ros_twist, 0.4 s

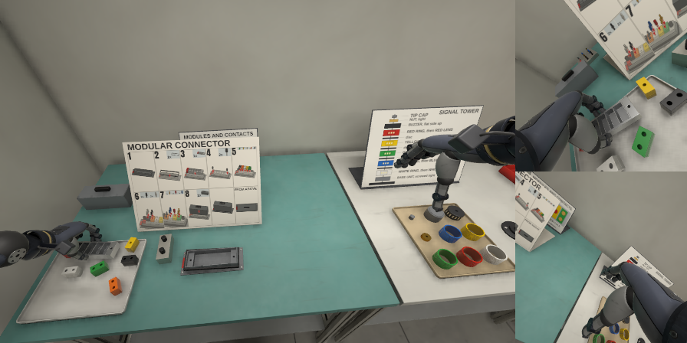R 408 -364 337, 0 0 -100, 100 0 0, 96, tips 15 -12 123, 21 106 124, 4 106 125, -13 107 122, -28 104 102. L 508 463 37, 0 0 -100, -99 12 0, 38, tips 15 -21 124, 24 -74 125, 6 -74 125, -10 -40 63, -21 -39 57. Base. Head -6 43. Camera 133 -8 654, 73 -7 -68, -10 -99 0

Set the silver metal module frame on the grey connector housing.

right_twist: {linear: {x: 0.000, y: 0.000, z: 0.000}, angular: {x: 0.00, y: 0.00, z: 0.00}}
right_gripper: {position: 0.096}
right_thumb: {thumb_x: 0.000, thumb_y: 0.000, thumb_z: 0.000}
right_index: {index_x: 0.000, index_y: 0.000, index_z: 0.000}
right_middle: {middle_x: 0.000, middle_y: 0.000, middle_z: 0.000}
right_ring: {ring_x: 0.000, ring_y: 0.000, ring_z: 0.000}
right_little: {little_x: 0.000, little_y: 0.000, little_z: 0.000}
left_twist: {linear: {x: 0.000, y: 0.001, z: 0.045}, angular: {x: 0.00, y: 0.00, z: 0.00}}
left_gripper: {position: 0.023}
left_thumb: {thumb_x: -0.005, thumb_y: 0.040, thumb_z: 0.023}
left_index: {index_x: 0.000, index_y: -0.019, index_z: 0.010}
left_middle: {middle_x: 0.002, middle_y: -0.016, middle_z: 0.010}
left_ring: {ring_x: 0.000, ring_y: 0.000, ring_z: -0.012}
left_little: {little_x: -0.001, little_y: -0.002, little_z: -0.009}
cmd_vel: {linear: {x: 0.000, y: 0.000}, angular: {z: 0.000}}
head: {pan: 0.00, tilt: 0.00}
